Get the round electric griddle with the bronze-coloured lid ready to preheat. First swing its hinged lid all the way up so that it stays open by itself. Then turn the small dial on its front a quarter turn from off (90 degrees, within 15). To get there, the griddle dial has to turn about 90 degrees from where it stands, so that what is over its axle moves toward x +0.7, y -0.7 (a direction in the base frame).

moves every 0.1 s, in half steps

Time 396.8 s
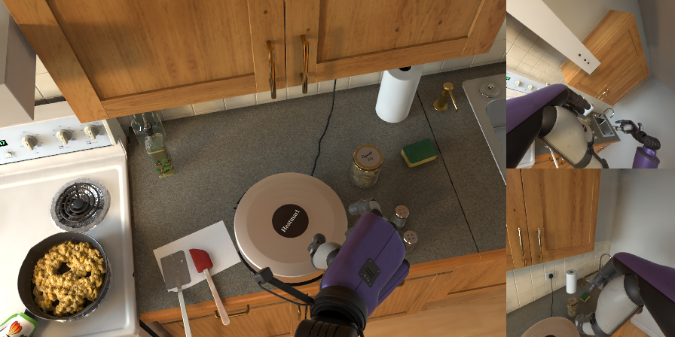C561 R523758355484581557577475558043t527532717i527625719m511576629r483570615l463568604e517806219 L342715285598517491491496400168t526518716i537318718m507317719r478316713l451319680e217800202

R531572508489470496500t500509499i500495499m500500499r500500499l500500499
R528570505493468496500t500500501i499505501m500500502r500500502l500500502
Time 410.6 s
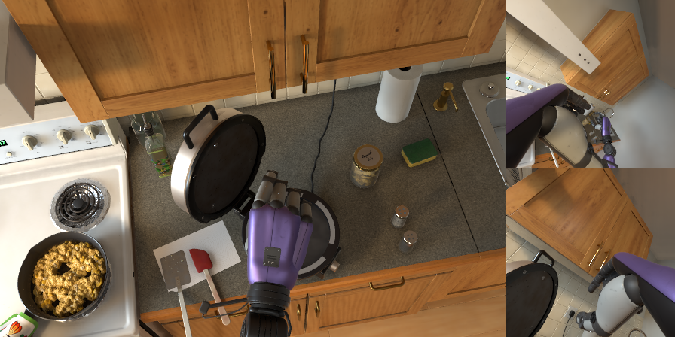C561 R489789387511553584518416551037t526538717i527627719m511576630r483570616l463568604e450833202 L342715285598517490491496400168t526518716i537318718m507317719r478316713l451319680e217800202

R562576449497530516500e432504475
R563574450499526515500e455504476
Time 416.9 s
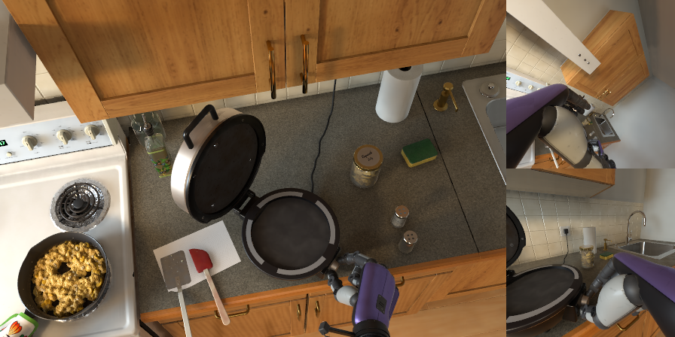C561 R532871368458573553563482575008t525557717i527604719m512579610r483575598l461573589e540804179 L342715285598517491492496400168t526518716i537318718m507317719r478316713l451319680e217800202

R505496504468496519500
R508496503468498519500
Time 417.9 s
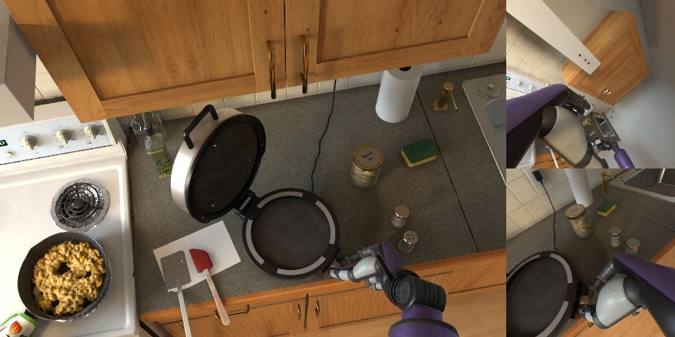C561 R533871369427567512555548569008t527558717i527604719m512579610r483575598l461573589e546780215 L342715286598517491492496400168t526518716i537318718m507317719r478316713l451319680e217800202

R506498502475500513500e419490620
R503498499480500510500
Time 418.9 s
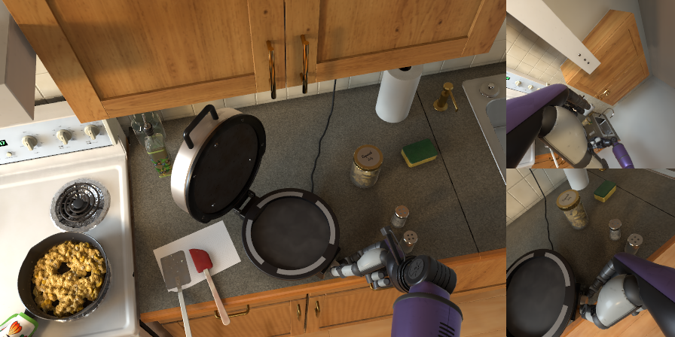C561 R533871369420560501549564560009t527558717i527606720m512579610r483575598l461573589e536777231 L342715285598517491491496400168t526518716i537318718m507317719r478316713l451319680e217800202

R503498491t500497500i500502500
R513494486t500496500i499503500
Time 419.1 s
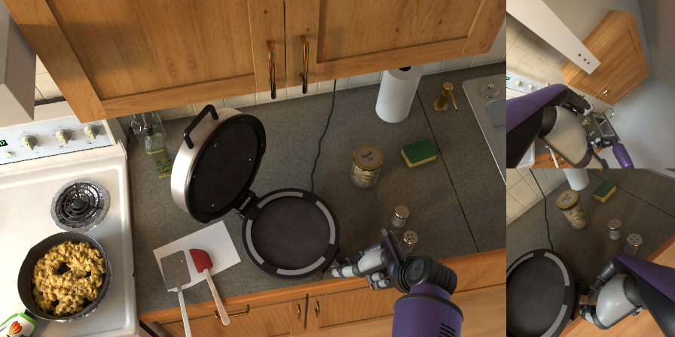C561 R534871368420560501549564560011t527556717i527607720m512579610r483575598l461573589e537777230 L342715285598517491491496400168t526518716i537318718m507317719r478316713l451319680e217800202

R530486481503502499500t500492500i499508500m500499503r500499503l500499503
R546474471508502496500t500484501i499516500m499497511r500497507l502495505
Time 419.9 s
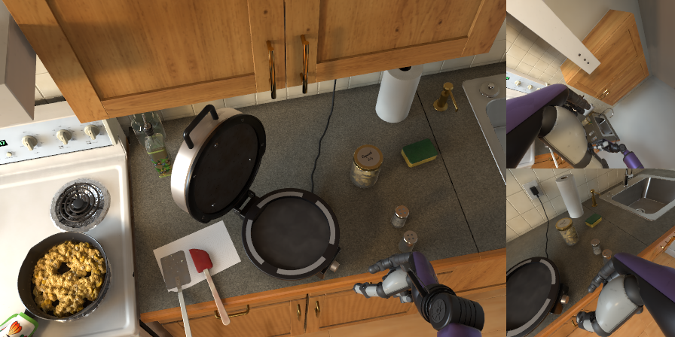C561 R551858356431571515558541570037t527538717i527626720m511576629r483571615l463568603e561766201 L342715285598517490491496400168t526518716i537318718m507317719r478316713l451319680e218801202

R536468462515500492500m500500501e525468470
R529474470510500495500e507494485
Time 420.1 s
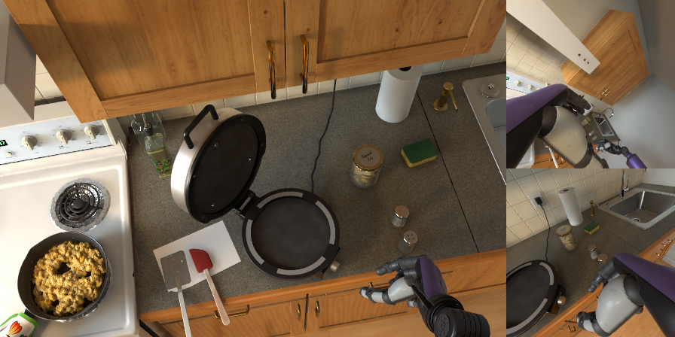C561 R554854352435573519560534572037t527538718i527626720m511576629r483570615l463568604e567758194 L342715285598517490491496400168t526518716i537318718m507317719r478316713l451319680e218801202

R517488480504500499500
hold
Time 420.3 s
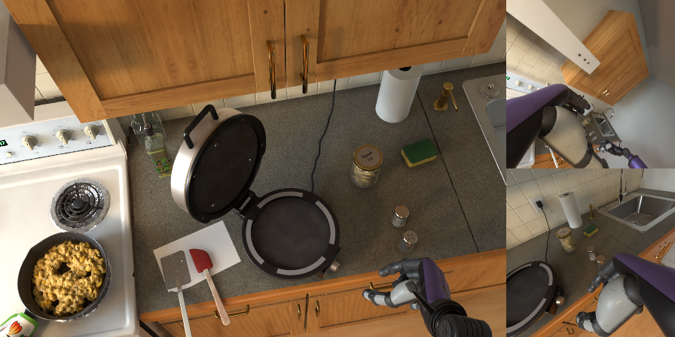C561 R555853351435573521560533573037t527538718i527626720m511576629r483570615l463568604e568755191 L342715285598517491491496400168t526518716i537318718m507317719r478316713l451319680e217801202

hold
hold
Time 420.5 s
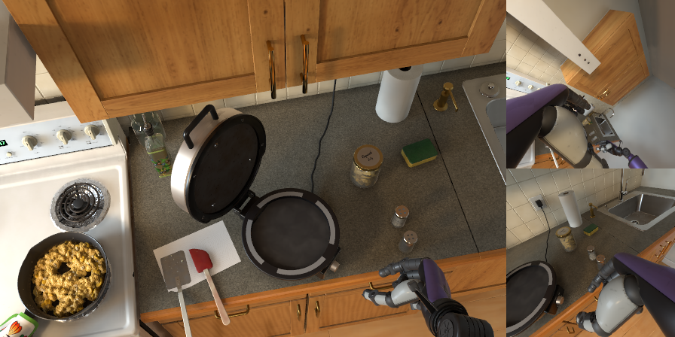C561 R555854352435573520560534573037t527538718i527626720m511576629r483570615l463568604e568756191 L342715285598517491491496400168t526518716i537318718m507317719r478316713l451319680e217800202

hold
hold
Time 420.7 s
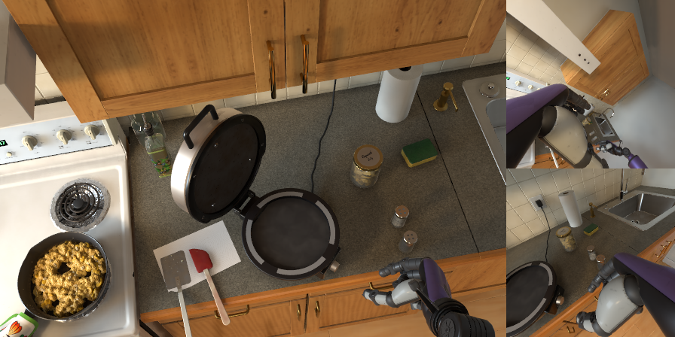C561 R555853352434573520559534573037t527538718i527626720m511576629r483570615l463568604e568756191 L342715285598517491491496400168t526518716i537318718m507317719r478316713l451319680e217800202

R503496491
R506496489
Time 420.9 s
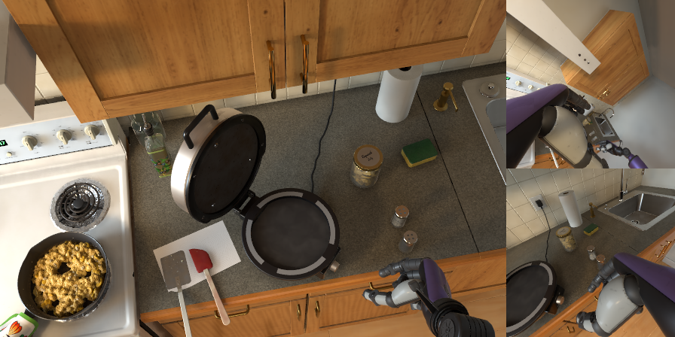C561 R555853351434573520560534573037t527538718i527626720m511576629r483570615l463568604e568756191 L342715285598517491491496400168t526518716i537318718m507317719r478316713l451319680e217800202

hold
hold
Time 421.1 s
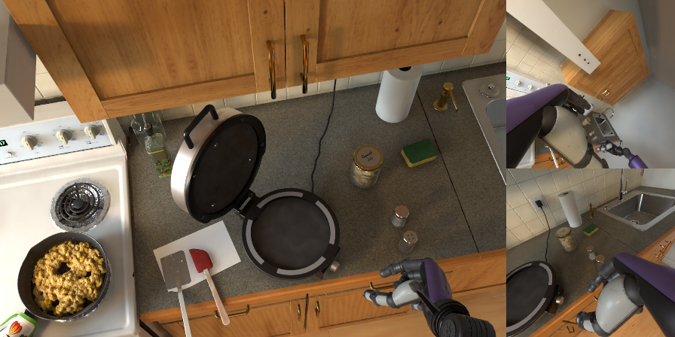C561 R556853351434573520560534573037t527538718i527626720m511576629r483570615l463568604e568755191 L342715285598517491491496400168t526518716i537318718m507317719r478316713l451319680e217800202

R503498492
hold
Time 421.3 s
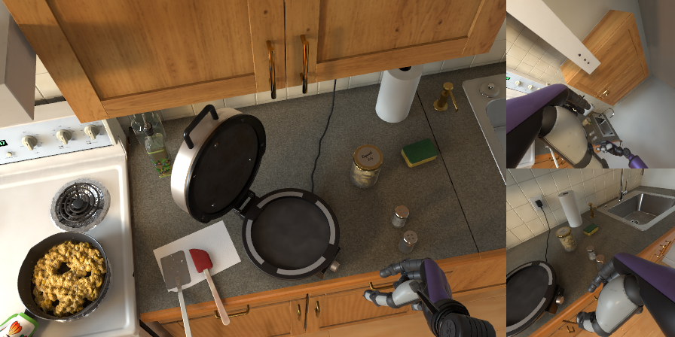C561 R556853351434573520560534573037t527538718i527626720m511576629r483570615l463568604e568755191 L342715285598517491491496400168t526518716i537318718m507317719r478316713l451319680e217800202

hold
hold
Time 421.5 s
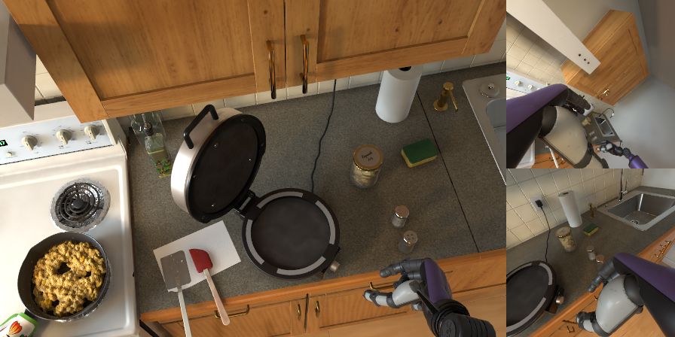C561 R556853351434573520560534573037t527538718i527626720m511576629r483570615l463568604e568755191 L342715285598517491491496400168t526518716i537318718m507317719r478316713l451319680e217800202

hold
hold
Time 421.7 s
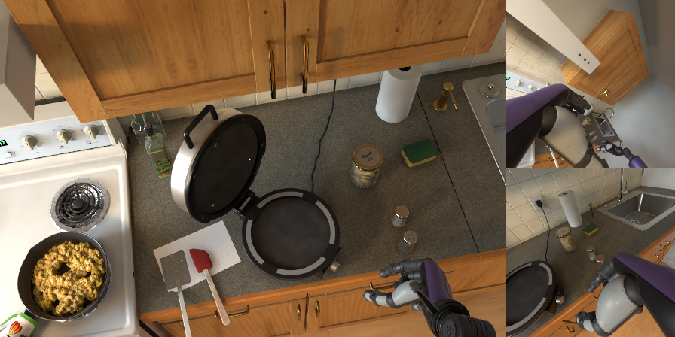C561 R556853351434573520560534573037t527538718i527626720m511576629r483570615l463568604e568755191 L342715285598517491491496400168t526518716i537318718m507317719r478316713l451319680e217800202

done
